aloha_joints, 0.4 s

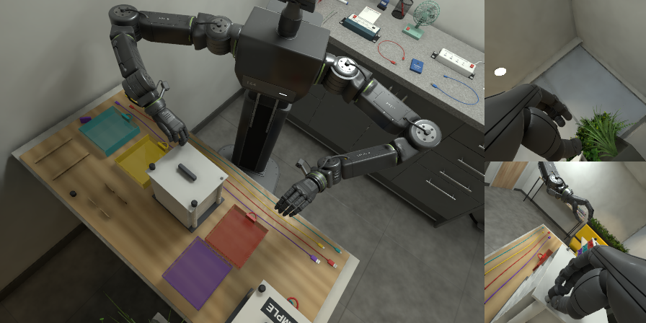R joints 72 81 -70 123 118 -49 -39, 420 -204 234, 9 24 -97, 33 91 26, 10, tips 12 26 104, 20 50 105, 5 47 104, -9 35 47, -18 35 42. L joints 84 69 -103 126 -46 -35 125, 546 147 281, 75 -44 -50, -43 25 -86, 26, tips 13 -20 104, 17 -59 105, 3 -58 105, -10 -59 102, -23 -61 92. Torso joints 800. Base. Camera 890 41 1010, -52 -4 -85, -30 94 14
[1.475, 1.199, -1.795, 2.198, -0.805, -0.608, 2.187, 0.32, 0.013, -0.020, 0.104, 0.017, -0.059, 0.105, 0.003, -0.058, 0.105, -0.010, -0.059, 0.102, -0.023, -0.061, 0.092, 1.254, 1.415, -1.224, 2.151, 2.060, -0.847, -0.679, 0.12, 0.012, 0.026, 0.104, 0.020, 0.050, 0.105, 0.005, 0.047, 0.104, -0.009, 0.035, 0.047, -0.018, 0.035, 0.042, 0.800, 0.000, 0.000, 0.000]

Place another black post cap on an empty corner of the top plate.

[1.475, 1.199, -1.795, 2.197, -0.805, -0.608, 2.187, 0.32, 0.013, -0.020, 0.104, 0.017, -0.059, 0.105, 0.003, -0.058, 0.105, -0.010, -0.059, 0.102, -0.023, -0.061, 0.092, 1.229, 1.410, -1.237, 2.145, 2.048, -0.823, -0.700, 0.00, 0.013, 0.039, 0.100, 0.019, 0.043, 0.103, 0.005, 0.042, 0.102, -0.008, 0.035, 0.047, -0.018, 0.035, 0.042, 0.800, 0.000, 0.000, 0.000]
